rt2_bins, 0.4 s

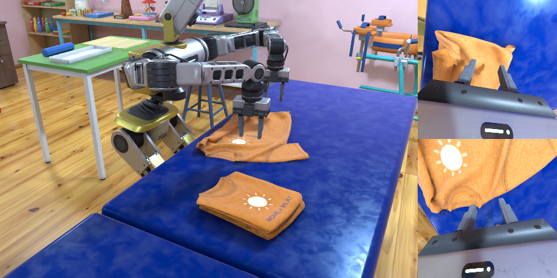R 441 -140 93, 0 0 -100, 98 22 0, 50. L 365 228 92, 0 0 -100, 95 31 0, 50. Base. Camera 924 -1173 615, -48 77 -43, 85 52 -1

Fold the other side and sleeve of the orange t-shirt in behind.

0 129 129 114 127 128 123 139 146 148 114 128 128 109 138 128 128 128
